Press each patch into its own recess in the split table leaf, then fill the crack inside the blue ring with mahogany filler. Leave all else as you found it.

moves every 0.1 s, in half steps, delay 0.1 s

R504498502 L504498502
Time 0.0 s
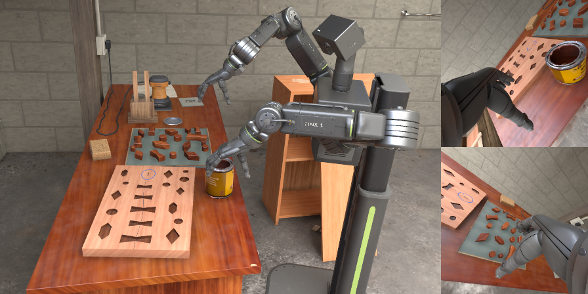C526 R500626595500600500402500518080t513490603i518589604m503590605r489590602l476588586e563570656 L512642500500600500598500482080t513510603i518411604m503410605r489410602l476412586e607597478

E491501
E468505
E435510
E401516
L501498503 E375520
E362522
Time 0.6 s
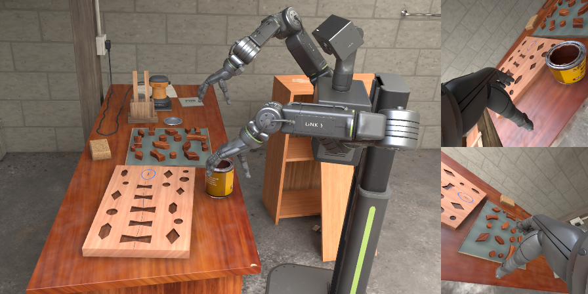C526 R500626595500600500402500518080t513490603i518589604m503590605r489590602l476588586e563570656 L512642500500600500598500482080t513510603i518411604m503410605r489410602l476412586e607597478

R502500502 E365521
E382519
E413514
E449508
hold
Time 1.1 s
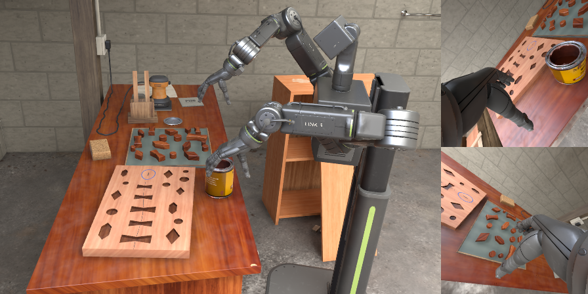C526 R500626595500600500402500518080t513490603i518589604m503590605r489590602l476588586e563570656 L512642500500600500598500482080t513510603i518411604m503410605r489410602l476412586e607597478

hold
hold
hold
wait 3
Rr500497501
Ri501500500m501500500r500480499l501490505
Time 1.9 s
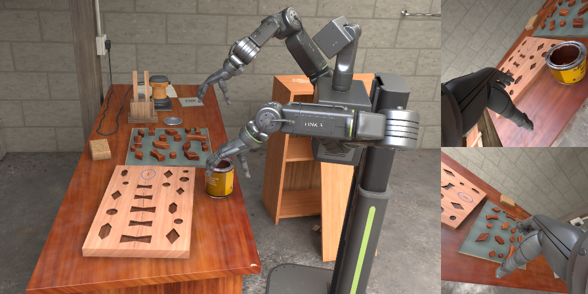C526 R500626595500600500402500518080t513490603i518589604m503590605r489590602l476588586e563570656 L512642500500600500598500482080t513510603i518411604m503410605r489410602l476412586e607597478

Ri502500500r501451484l504464503
Rm502500500r502450462l506447484
Rr502468458l505458462
Rl502482463
hold
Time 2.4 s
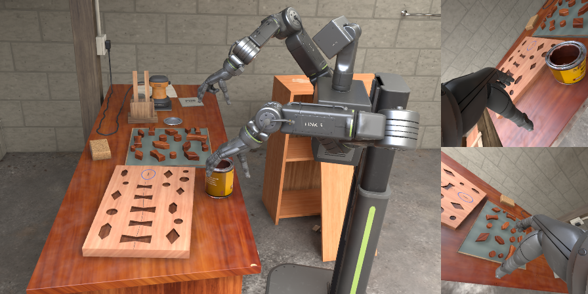C526 R500626595500600500402500518080t513490603i520589604m505590605r491533564l482532563e563570656 L512642500500600500598500482080t513510603i518411604m503410605r489410602l476412586e607597478

Rl500500495
R504496502r500500498l501500498 L503496501
R504488502e499490498 L503488501e500490500
R504474502r500500498l500501498e499476498 L503474501e500476500
R503458501e499460498 L504456502e500460500
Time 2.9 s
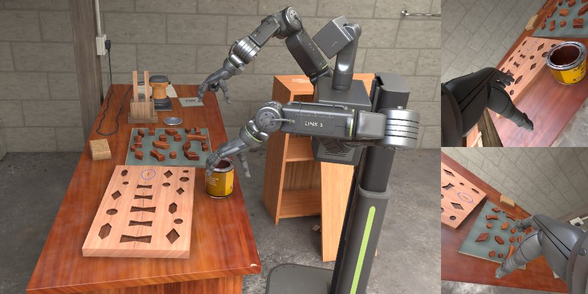C526 R500625595500600500402500518080t513489603i520589604m505590605r492533557l483532551e563569656 L512640500500600500598500482080t513510603i518411604m503410605r489410602l476412586e607595478

R503442501e499452498 L504442502e499452498
R503436501r500501499e499448498 L502436503e497448499
R502438503e500448500 L501438502e497448499
R502444503e500448500 L501444502e497448499
R502448503e499448498 L504448502e500448500
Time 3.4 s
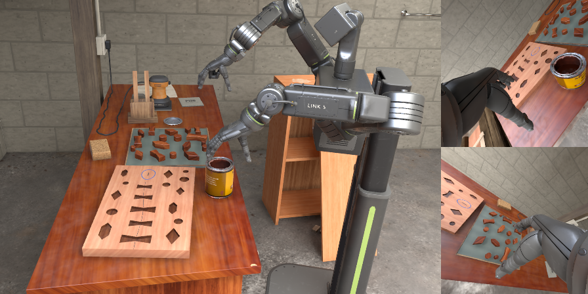C526 R500613595500600500402500518080t513489603i520589604m505590605r492534556l482533550e563560656 L511629500500600500598500482080t513510603i518411604m503410605r489410602l476412586e607587478

R503448501e499448498 L504446502e500448500
R503448501e499448498 L504446502e500448500
R503446501e499448498 L503446501e499448498
R504446502e499448498 L503448501e499448498
R504452502e499448498 L501452502e499448498
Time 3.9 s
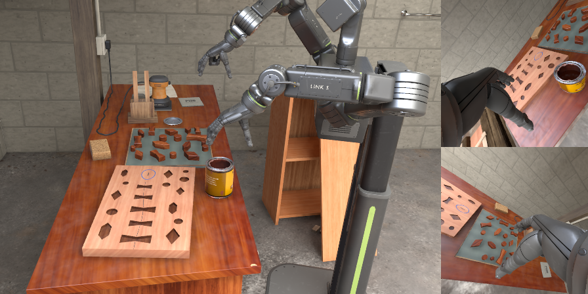C526 R500601595500600500402500518080t513489603i520589604m505590605r492534556l482533550e563546656 L512617500500600500598500482080t513510603i518411604m503410605r489410602l476412586e607573478

R504466502e496456498 L502464503e499456498
hold
hold
hold
hold
hold
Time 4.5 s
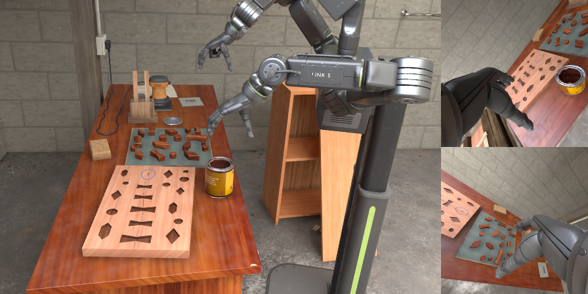C526 R500597595500600500402500518080t513489603i520589604m505590605r492534556l482533550e563541656 L511613500500600500598500482080t513510603i518411604m503410605r489410602l476412586e607567478

B500501500
B501506502
B503514505
B504523508
B506531510
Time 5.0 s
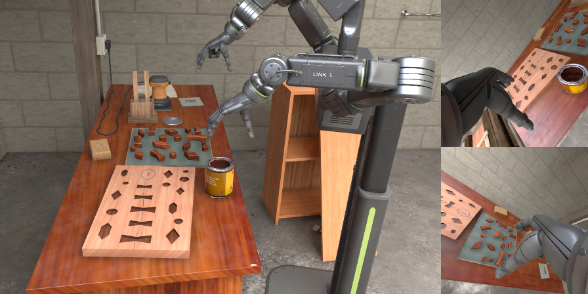C526 R498597590500600499401500517080t513489603i520589604m505590605r492534556l482533550e560541650 L511612495500600500599500483080t513510603i518411604m503410605r489410602l476412586e606567473

B507539513
R502498495 B509546516
B509551517
B510555519
B510559520
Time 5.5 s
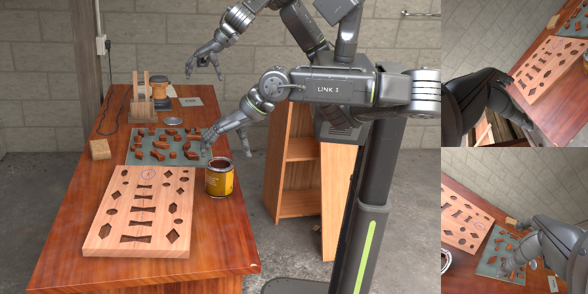C526 R491597562500600500401500512080t513489603i520589604m505590605r492534556l482533550e551541630 L508612469500600500599500488080t513510603i518411604m503410605r489410602l476412586e605567455

B511561521
B511561520
B511560520
B510557519
B509553518
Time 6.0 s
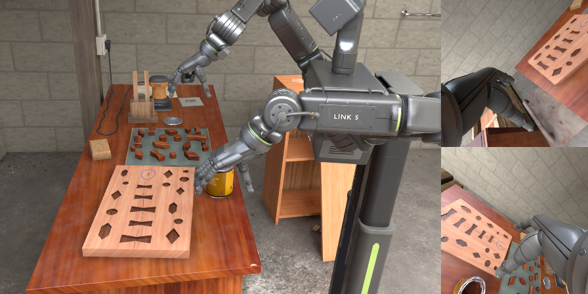C526 R482597519500600500400500504080t513489603i520589604m505590605r492534556l482533550e536541588 L507613426500600500600500496080t513510603i518411604m503410605r489410602l476412586e605567419

B508549517
B508543515
B507535512
B505527509
B503519506
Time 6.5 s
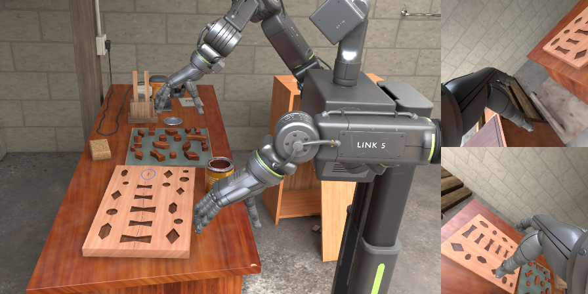C526 R479597492500600500400500499080t513489603i520589604m505590605r492534556l482533550e529541564 L509613401500600500600500501080t513510603i518411604m503410605r489410602l476412586e607567398

B502510503
hold
hold
hold
hold
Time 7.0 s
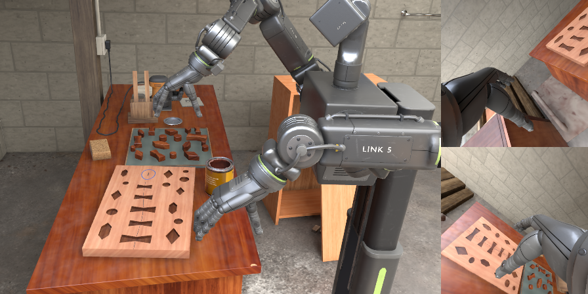C526 R479597490500600500400500498080t513489603i520589604m505590605r492534556l482533550e529541562 L509612399500600500600500502080t513510603i518411604m503410605r489410602l476412586e607567396

hold
hold
hold
hold
hold
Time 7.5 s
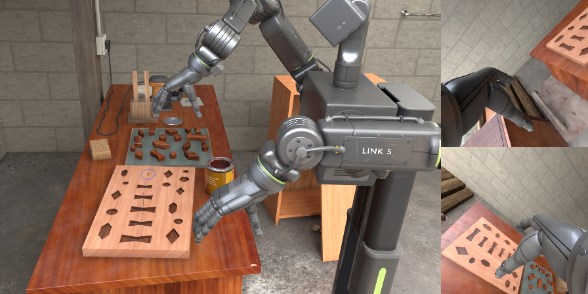C526 R479597489500600500400500498080t513489603i520589604m505590605r492534556l482533550e529541561 L509612398500600500600500502080t513510603i518411604m503410605r489410602l476412586e607567396

hold
hold
R500500506i500499500
R490504527t500506501i500491501m500494500
R478510554t500511501i500486501m500488500
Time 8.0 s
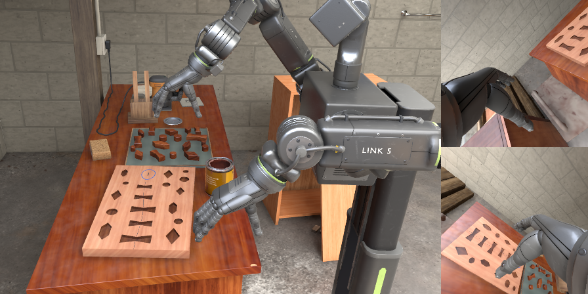C526 R478597490500600500400500498080t513490603i520588605m505589605r492534556l482533550e529541561 L509612398500600500600500502080t513510603i518411604m503410605r489410602l476412586e607567396

R464516586500498500500t500511501i500486501m500488500
R453522609t500512500i500488500m500488500e491516584
R447526622500498500500t500512500i500489500m500488500e493520591
R445526624500498500500t500512500i500489500m500488500e495524590
R445526623t500512500i500495500m500489500e497530590
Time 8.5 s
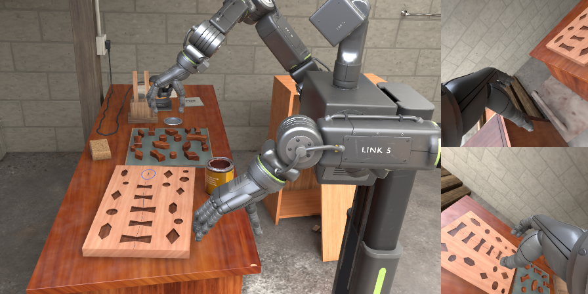C526 R469601509500600500400500497048t513508605i520567606m505570605r492534556l482533550e527543576 L509612399500600500600500502080t513510603i518411604m503410605r489410602l476412586e607567396

R445526623t500504500i500496500m500495500e498534587
R445526623501498502500t500503500m500496500e501538582
R445526624i500497500e504540579
R445526624501498502500t500510498i500494498m500494498r500500498l500500499e499554578
R445526624502498499500t500501500i500499500m500499500r500500499l501500500e497564577
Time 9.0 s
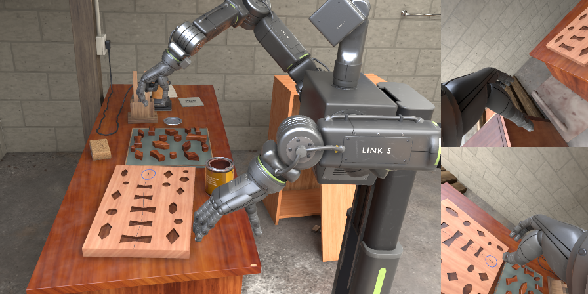C526 R455608538500600499400500495029t513518604i520559605m505560605r492534555l482533550e527553598 L509612399500600500600500502080t513510603i518411604m503410605r489410602l476412586e607567396

R445526624t499500500i500502500m500501500r500500501e499562570
R445526624t500497501r500500501l500500501e503554558
R445526624501498502500e504556554
R445528623e502562548
R447532622501498502500
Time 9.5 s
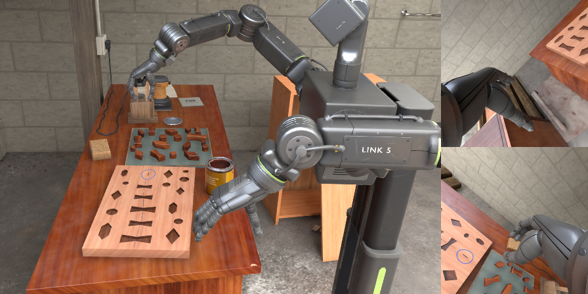C526 R444613562500600500400500494031t513517605i520561605m505561605r492534556l482533550e527563610 L509612399500600500600500502080t513510603i518411604m503410605r489410602l476412586e607567396

R449542617
R457566597
R466594575
R475614557501498502500e487550511
R480624547
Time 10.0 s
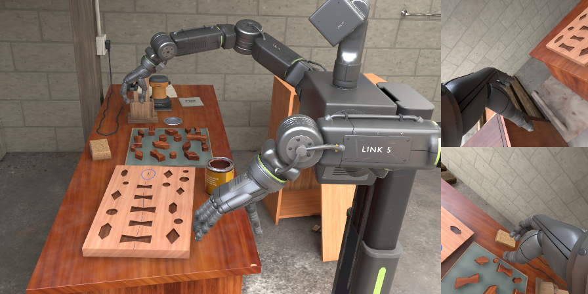C526 R434627584500600500400500493031t513517605i520561605m505561605r492534556l482533550e526576617 L509612399500600500600500502080t513510603i518411604m503410605r489410602l476412586e607568396

R483626542
R482628540e482572502
R484622539
R485612537
R489590529
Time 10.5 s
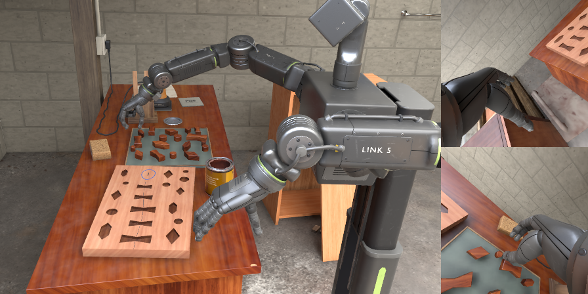C526 R430654593500600500400500492031t513517605i520561605m505561605r492534556l482533550e522589618 L509612399500600500600500502080t513510603i518411604m503410605r489410602l476412586e607568396

R492568520
R495538510
R499516503
hold
hold
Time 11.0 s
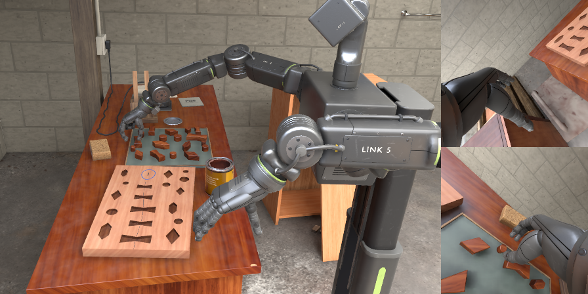C526 R428665597500600500400500492031t513517605i520561605m505561605r492534556l482533550e520597616 L509612399500600500600500502080t513510603i518411604m503410605r489410602l476412586e607568396

hold
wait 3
R504496501
hold
hold
hold
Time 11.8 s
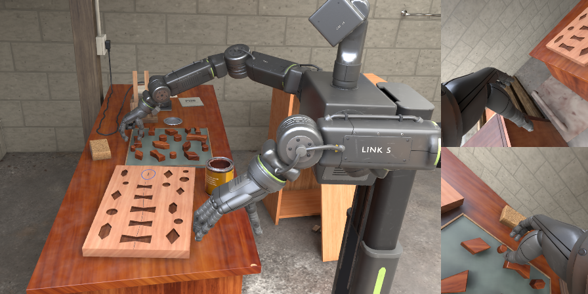C526 R428665597500600500400500492031t513517605i520561605m505561605r492534556l482533550e520597616 L509612399500600500600500502080t513510603i518411604m503410605r489410602l476412586e607568396

R502518499
R500536500499498498500
R501544502
R501536502
R503524501
R504514501
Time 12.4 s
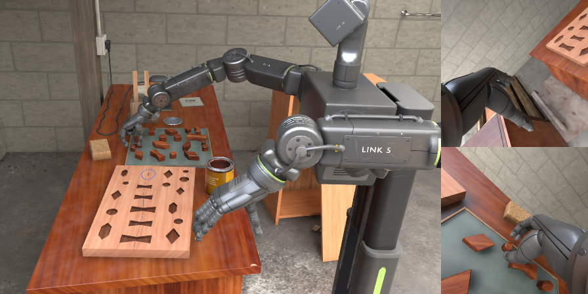C526 R428672597501600500400501491031t513517605i520561605m505561605r492534556l482533550e519601615 L509612399500600500600500502080t513510603i518411604m503410605r489410602l476412586e607568396

hold
hold
hold
Rt500507500i500495500m500496500
hold
Rt500506500m500495500
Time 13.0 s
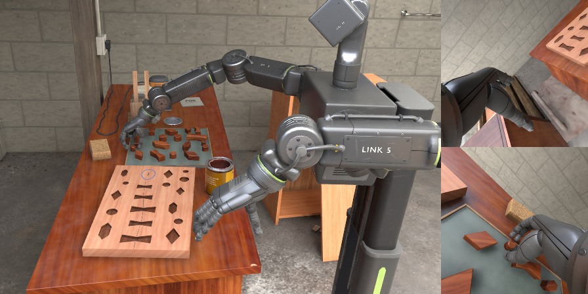C526 R428673597501600500400501491026t513521605i520559605m505559605r492534556l482533550e519602615 L509612399500600500600500502080t513510603i518411604m503410605r489410602l476412586e607568396

R502498499t500505500i500495500m500495500
Rt500505500m500495500
Rt500505500i500495500m500495500
Ri500495500m500498500
Rt500500499i500495500m500501500
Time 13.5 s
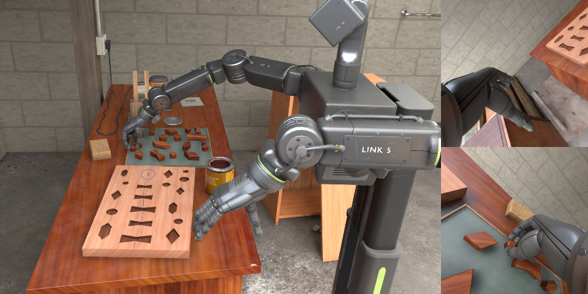C526 R428673597501600500400501491013t513527605i520552605m505553606r492534556l482533550e519602615 L509612399500600500600500502080t513510603i518411604m503410605r489410602l476412586e607568396

Rt500506498i500499499m500498499
Rt501511496i499498498m500495498r500500498l500500498
R503490501t501508498i500500499m500497499l501500498e497492499
R503470501i500498500m500496499r500500497e500480500
R511446494l501500498
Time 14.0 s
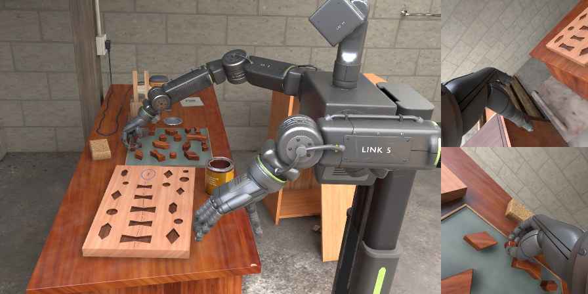C526 R428672597501600500400501491012t513528604i520552605m506553605r492534554l482533549e519600615 L509612399500600500600500502080t513510603i518411604m503410605r489410602l476412586e607567396

R527426480i499497499r500500498
R550430462r500500498l500500498
R575456441t500508498i499497499m499495498r500500498l500500498
R591482427r500500498e542486536
R600496421t500509498i499496499r500501498l500501498
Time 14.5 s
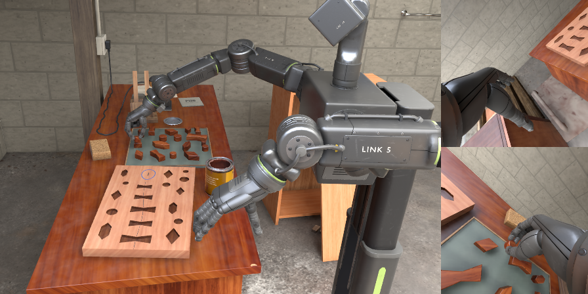C526 R435661591500600500400500491012t513528604i520552605m505553606r492533551l482533546e524593620 L509612399500600500600500502080t513510603i518411604m503410605r489410602l476412586e607567396

R601500419m500495498r500501498
R601500419
R601500419t501509497r500501498l500501499
R603500418
R603502418
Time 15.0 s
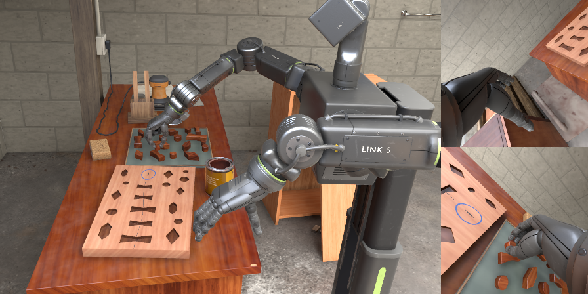C526 R458660572500600500400500492011t513529605i519552605m505553605r492535548l482535544e532593626 L509612399500600500600500502080t513510603i518411604m503410605r489410602l476412586e607567396

R603502418e491500492
R593510426e483500487
R578522437500500500500
R557532455r499501499l500500499
R537536473
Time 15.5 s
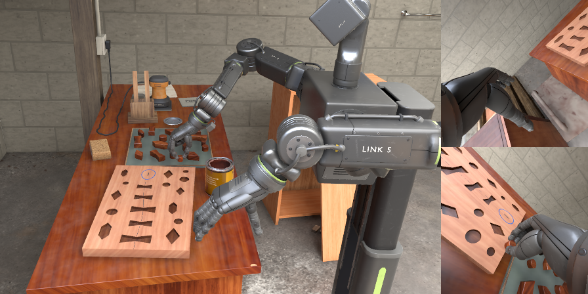C526 R476662558500600500400500492011t513529604i519552605m505553605r492535548l482535543e530594625 L509612399500600500600500502080t513510603i518411604m503410605r489410602l476412586e607567396

R521528487
R511516494t500506498i500497499m500496498
Rr500500501l501500501
Rr500500502
Rl501500502
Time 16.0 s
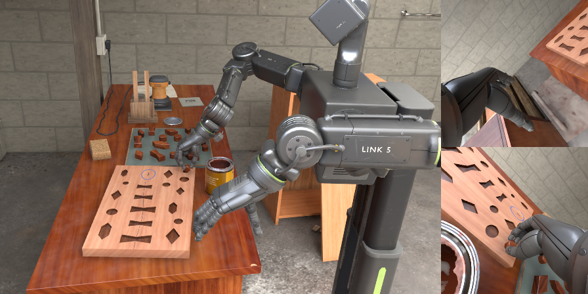C526 R480667554500600500400500492011t513528604i520551605m505553605r491536547l482535543e527597623 L509612399500600500600500502080t513510603i518411604m503410605r489410602l476412586e607567396

hold
R499500503
R494502506
R494504508
R496504506
R501504504
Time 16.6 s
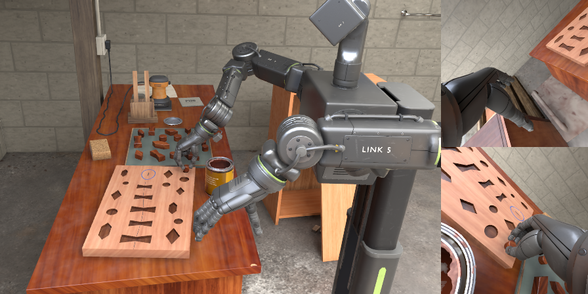C526 R479668554500600500400500492011t513528604i520551605m505553605r491536549l482535545e527597623 L509612399500600500600500502080t513510603i518411604m503410605r489410602l476412586e607567396

R501504502
R503506501
R503508501
hold
R503504501
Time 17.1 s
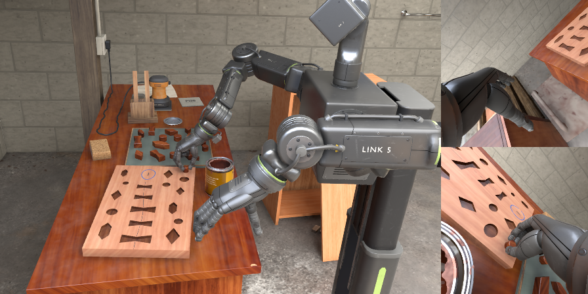C526 R479669555500600500400500492011t513528604i520551605m505553605r491536549l482535545e527597623 L509612399500600500600500502080t513510603i518411604m503410605r489410602l476412586e607567396

hold
hold
hold
R503502501
R503506501
R503508501
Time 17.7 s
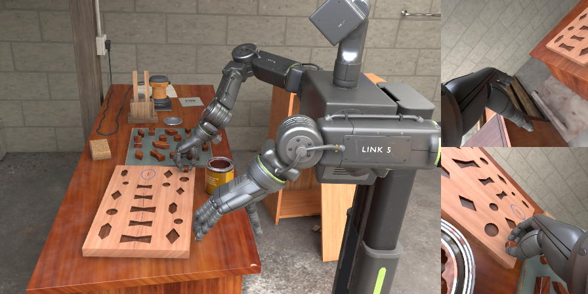C526 R479670555500600500400500492011t513528604i520551605m505553605r491536549l482535545e527598623 L509612399500600500600500502080t513510603i518411604m503410605r489410602l476412586e607567396

R503508501
R503502501
R503498501t500504499i499498499m500497499
Rt500501500i500499500m500499500
Rt500499500i500501500m500501500
